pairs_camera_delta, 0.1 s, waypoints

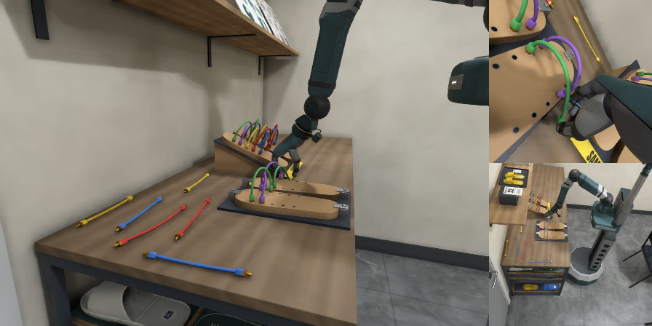R 143 35 960, 20 88 42, -96 10 26, 23, tips 15 28 125, 24 66 126, 6 66 125. Base. Camera 307, 1 -97 -25

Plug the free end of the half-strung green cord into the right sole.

position x=+1 y=+11 z=+4 rotation rx=-0.2 ry=+0.2 rz=+0.4 grip=+1 thumb thumb_x=+0 thumb_y=+0 thumb_z=+0 index index_x=+0 index_y=+0 index_z=+0 middle middle_x=+0 middle_y=+1 middle_z=+0 | base forward=+0 left=+0 turn_left=+0.0
